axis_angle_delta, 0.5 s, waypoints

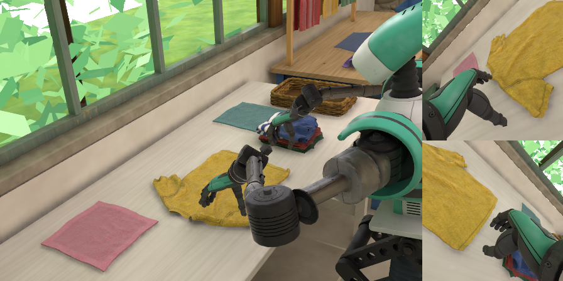R 477 -206 99, -1 -1 -100, 100 -1 -1, 50, tips 15 14 125, 21 79 125, 4 79 125, -12 80 122, -27 82 109. L 460 202 90, 1 -1 -100, -100 6 -1, 96, tips 15 12 123, 21 -106 124, 4 -106 125, -12 -107 122, -28 -104 102. Base. Camera -167 1159 880, 51 -73 -45, -84 -54 -7

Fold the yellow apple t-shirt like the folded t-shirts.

right position: 3.6 2.8 -0.2; rotation: 0.08 0.04 1.00 0.8; gripper: 5.7; thumb: 0.0 -0.4 0.0; index: 0.0 0.3 0.0; middle: 0.0 0.3 0.0; ring: 0.0 0.4 0.0; little: 0.0 0.4 0.0
left position: 3.7 -2.4 -0.1; rotation: 0.02 0.09 -1.00 0.5; gripper: 9.2; thumb: 0.0 -0.7 0.2; index: 0.0 0.6 0.2; middle: 0.0 0.4 0.0; ring: 0.0 0.6 0.0; little: 0.0 0.4 0.2
base: 0.0 0.0 0.0
